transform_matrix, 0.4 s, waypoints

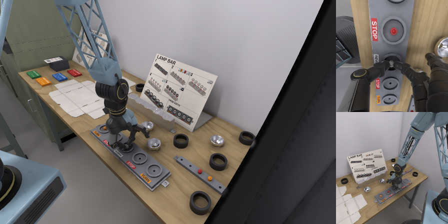R 459 -148 899, 9 -4 -100, 90 -43 10, 8, tips 0 -17 175, 30 95 176, 0 13 178, -30 95 176. Camera -55 -470 1487, 79 22 -58, 30 -95 4
matrix: 0.434 0.896 0.092 0.459 0.901 -0.433 -0.038 -0.148 0.006 0.099 -0.995 0.899; gripper: 0.008; thumb: 0.000 -0.017 0.175; index: 0.030 0.095 0.176; middle: 0.000 0.013 0.178; ring: -0.030 0.095 0.176

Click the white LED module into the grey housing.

matrix: 0.435 0.895 0.101 0.460 0.901 -0.432 -0.046 -0.147 0.002 0.111 -0.994 0.891; gripper: 0.000; thumb: 0.000 0.002 0.166; index: 0.030 0.094 0.176; middle: 0.000 -0.017 0.162
